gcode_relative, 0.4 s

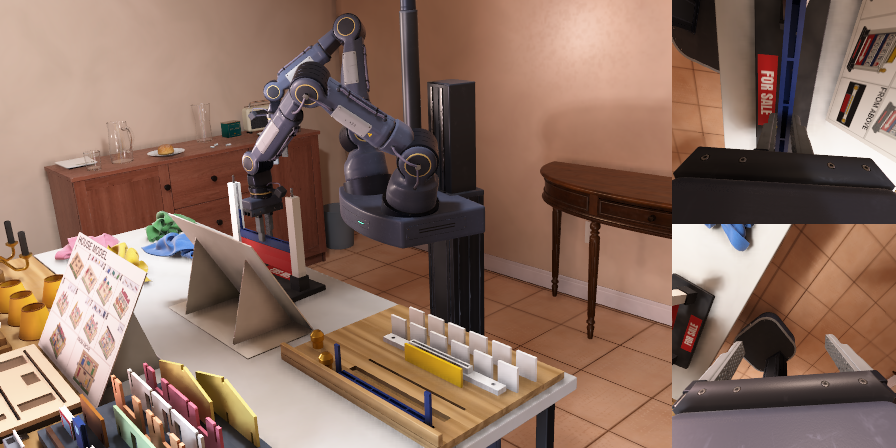R 269 -412 297, 0 0 -100, -52 -85 0, 110. L 433 -56 143, 0 1 -100, 94 35 0, 17. Base. Camera 865 1778 737, -32 -90 -29, -93 35 -7

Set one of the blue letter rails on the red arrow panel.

T2 G91 G1 X0.2 Y0.3 Z-5.5 A0.0 B0.0 C0.0 S28.0
